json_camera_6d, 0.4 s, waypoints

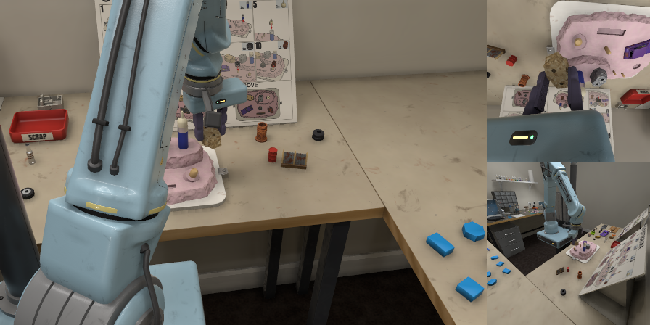R -74 -54 893, -4 79 61, -89 24 -38, 31. Camera 631, 4 -79 -61
{"arm": {"position": [-0.074, -0.054, 0.893], "rotation": [0.447, 0.564, -0.694, -0.893, 0.245, -0.377], "gripper": 0.031}}

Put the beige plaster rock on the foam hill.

{"arm": {"position": [-0.128, -0.048, 0.884], "rotation": [0.715, 0.452, -0.533, -0.698, 0.417, -0.583], "gripper": 0.028}}
